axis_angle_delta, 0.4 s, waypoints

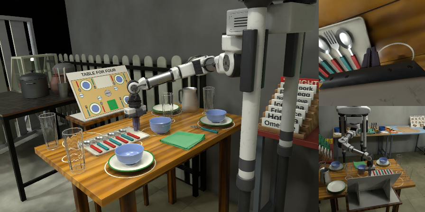R 768 100 759, 0 1 -100, -3 -100 -1, 3. Base. Camera -231 838 1216, 71 -65 -27, -68 -73 -5

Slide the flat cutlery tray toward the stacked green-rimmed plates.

position: 9.9 -12.3 0.0; rotation: -0.13 -0.10 0.99 3.0; gripper: 0.0
base: 0.0 0.0 0.0
